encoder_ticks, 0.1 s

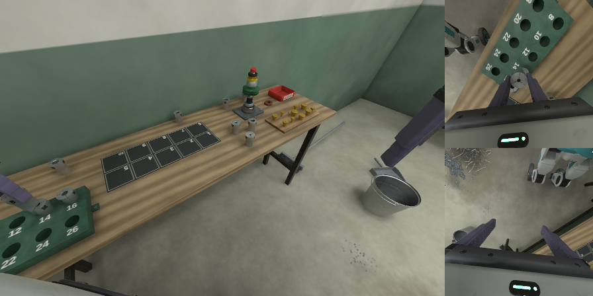R joints 135 58 -110 105 -63 102 -135, 399 -299 326, 0 0 -100, 0 100 0, 128. L joints 77 110 -79 102 95 -89 -8, 258 598 146, 0 -1 -100, 0 100 -1, 43. Torso joints 364. Base. Camera 150 17 537, 70 15 -70, 21 -98 0
3584,2709,796,3239,1332,3213,518,128,2926,3304,1153,3209,3126,1041,1958,43,364,0,0,2048

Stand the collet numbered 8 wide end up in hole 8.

3584,2710,796,3240,1331,3213,517,128,2918,3344,1145,3145,3133,1048,1855,33,364,0,0,2048
